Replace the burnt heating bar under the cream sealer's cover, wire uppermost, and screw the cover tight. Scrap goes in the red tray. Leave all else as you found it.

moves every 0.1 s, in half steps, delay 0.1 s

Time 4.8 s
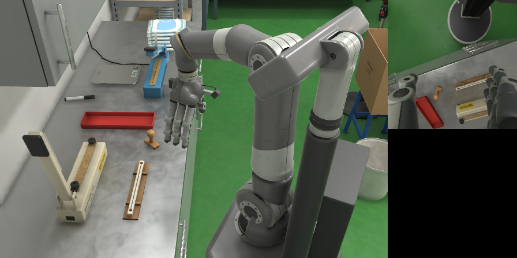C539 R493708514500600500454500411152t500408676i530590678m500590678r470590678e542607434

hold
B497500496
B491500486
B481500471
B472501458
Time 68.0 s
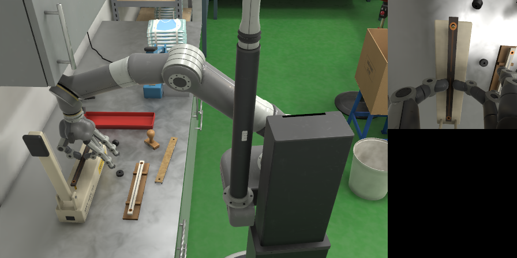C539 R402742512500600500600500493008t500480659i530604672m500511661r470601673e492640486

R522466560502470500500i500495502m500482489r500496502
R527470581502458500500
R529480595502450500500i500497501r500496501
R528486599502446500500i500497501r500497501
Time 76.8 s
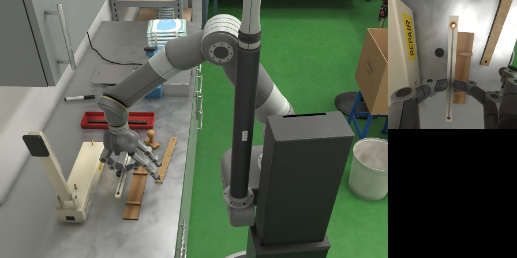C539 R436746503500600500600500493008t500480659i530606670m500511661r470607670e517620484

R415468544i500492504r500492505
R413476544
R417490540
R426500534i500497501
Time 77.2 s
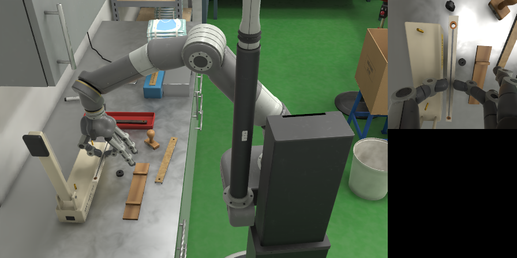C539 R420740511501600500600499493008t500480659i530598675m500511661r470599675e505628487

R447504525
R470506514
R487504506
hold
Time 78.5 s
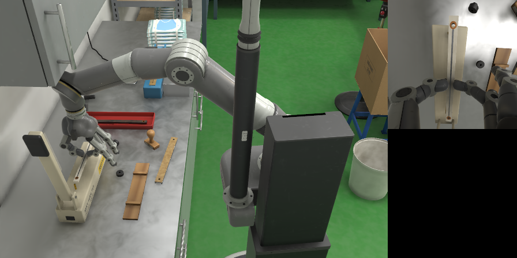C539 R403741513500600500600500494008t500480659i530595676m500511661r470598675e493639489

R497510496
R500506498
R500504500
hold
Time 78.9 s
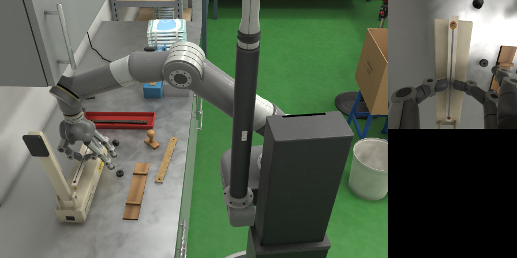C539 R402744511500600500600500494008t500480659i530595676m500511661r470598675e492640488

R500504500
R502506500
R502506500
hold
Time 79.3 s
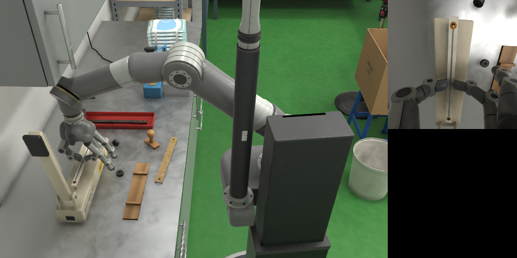C539 R402744511500600500600500494008t500480659i530595676m500511661r470598675e492640489

hold
hold
R500510500
R500522500t500510494m500487493
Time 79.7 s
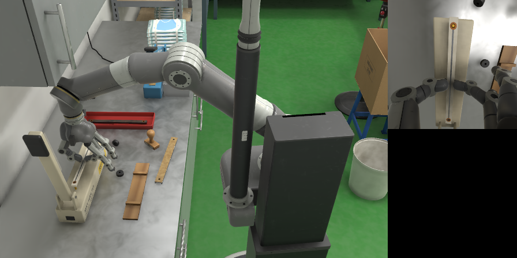C539 R402745511500600500600500494008t500480659i530595676m500511661r470598675e492641489

R500522500t500504498m500495498
R502516500t500499500m500501500
R502506500500500500500t500497500m500502500
Rt500496500m500504500
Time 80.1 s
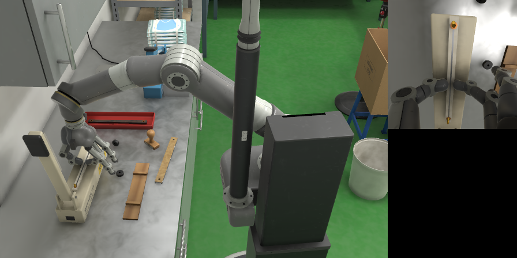C539 R402749511500600500600500494008t500480659i530595676m500511661r470598675e490642489

Rt500495500i500502499m500506500r500502499
Rt500496499i500515492m500509499r500514492
Rt500499499i500517491r500515491
R500496502i500517490r500514491
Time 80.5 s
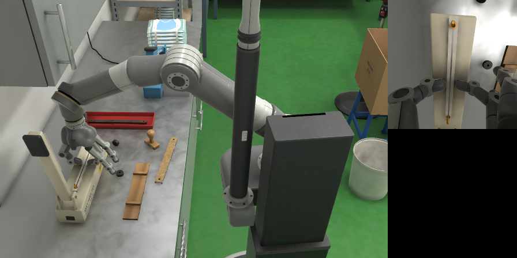C539 R402749511500600500600500494020t500475659i530602673m500518660r470605672e490642489

R501480504i500516489r500507495
R501466506i500513490r500513490
R500464512i500510492
R498472516
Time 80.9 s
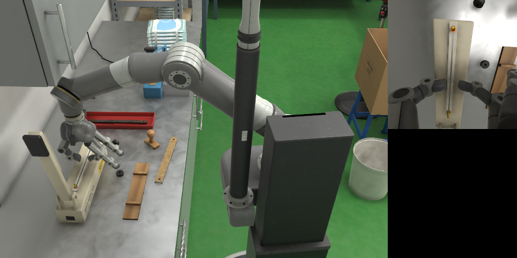C539 R402745512500600500600500494023t500476658i530619662m500521660r470615665e492641489

R500484512r500505496
Ri500501499
hold
R500500500
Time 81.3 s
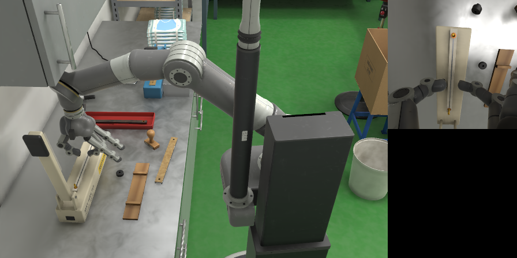C539 R402741514500600500600500494023t500476658i530624658m500522660r470624658e492640490

R502498502t500496500m500504500
R517486508500502500500
R536476515502504500500m500504500
R564480526500504500500
R586492535500504500500
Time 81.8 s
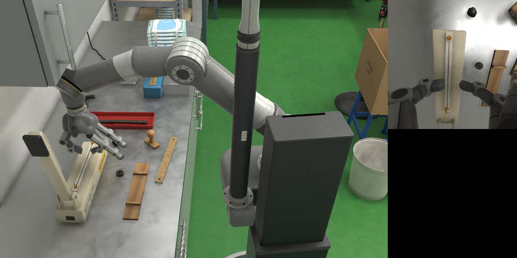C539 R406739516500600500600500492029t500472658i530624657m500525660r470625657e495637490

R599504543500506500500
R600514541500506498500
R600520539500504498500
R598526539500504498500
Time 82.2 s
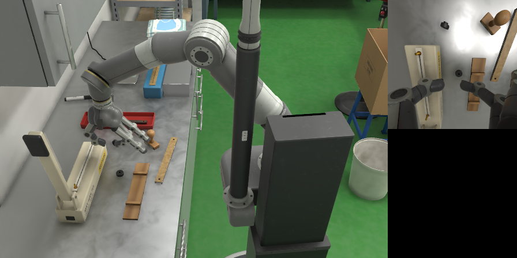C539 R426739524499600500599501489031t500472658i530624657m500526660r470625657e508625492

R598528539500506498500
R598532537500506498500
R596536535500506498500
R594538536502506498500
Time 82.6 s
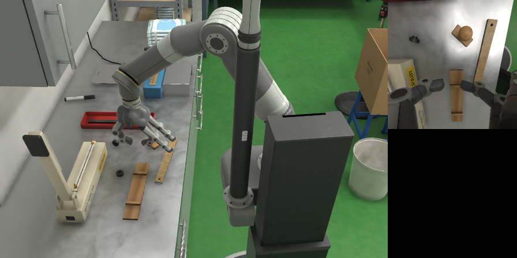C539 R445745532499600500599501485031t500472658i530624657m500526660r470625657e519619494

R589538534
R580536527500504500500
R559528520
R536516513
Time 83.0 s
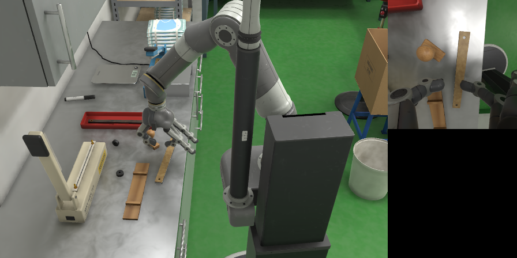C539 R467754539499600500598501481031t500472658i530624657m500526660r470625657e525616497

R515506504
hold
R500500500
hold
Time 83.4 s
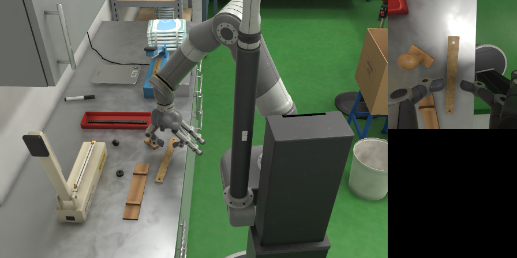C539 R472757541499600500598501481031t500472658i530624657m500526660r470625657e526616498

R500502498
R498508484500502500500
R494518471
R494530471
R497536476
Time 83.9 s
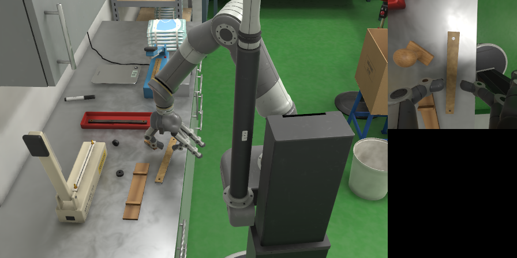C539 R472759538500600500598500480031t500472658i530624657m500526660r470625657e525616498

R498532488
R499524496500500500500
R502518500
R502510500t500506500m500496500
